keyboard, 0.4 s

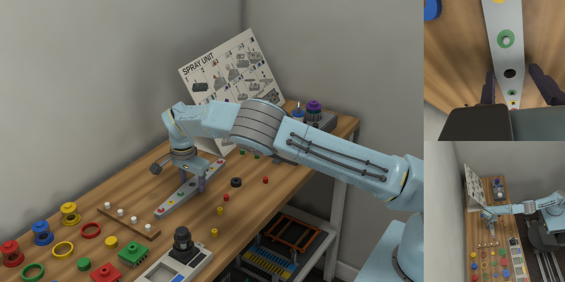R -110 785 1053, 0 100 1, 80 1 -60, 55. Base. Camera 807, -2 53 85, 100 4 0

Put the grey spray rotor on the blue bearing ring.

> f5
